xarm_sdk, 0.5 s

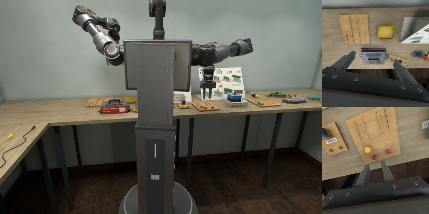R 391 -336 908, 0 -1 -100, 22 -97 1, 33. L 456 379 1138, 0 0 -100, 0 -100 0, 110. Base. Camera -1122 -106 1356, 94 8 -34, 8 -100 0
right.set_servo_cartesian([391.5, -335.5, 907.8, 179.6, 0.0, 13.0])
right.set_gripper_position(254)
left.set_servo_cartesian([456.1, 379.0, 1137.8, 180.0, 0.0, -0.1])
left.set_gripper_position(850)
base.move(0.0, 0.0, 0.0)

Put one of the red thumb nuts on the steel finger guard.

right.set_servo_cartesian([388.8, -331.5, 879.4, 180.1, -0.2, 13.1])
left.set_servo_cartesian([455.5, 378.1, 1138.4, 180.0, 0.0, -0.1])
